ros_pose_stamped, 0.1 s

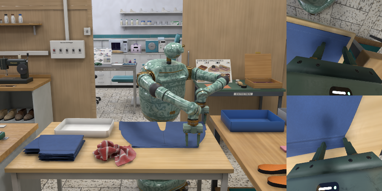R 667 -333 815, 5 -4 -100, 64 77 0, 55. L 425 19 814, -1 -1 -100, 64 77 -1, 55. Base. Camera 1753 -1575 1490, -76 61 -23, 63 78 -1
right_pose: {position: {x: 0.6666, y: -0.3325, z: 0.8153}, orientation: {x: 0.339, y: 0.940, z: -0.010, w: 0.031}}
right_gripper: {position: 0.0549}
left_pose: {position: {x: 0.4248, y: 0.0187, z: 0.8142}, orientation: {x: -0.339, y: -0.941, z: 0.008, w: 0.001}}
left_gripper: {position: 0.0554}
base: {forward: 0.0000, left: 0.0000, turn_left: 0.000}

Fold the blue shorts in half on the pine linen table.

right_pose: {position: {x: 0.6669, y: -0.3325, z: 0.8068}, orientation: {x: 0.339, y: 0.940, z: -0.009, w: 0.029}}
right_gripper: {position: 0.0550}
left_pose: {position: {x: 0.4252, y: 0.0187, z: 0.8078}, orientation: {x: -0.340, y: -0.941, z: 0.009, w: 0.003}}
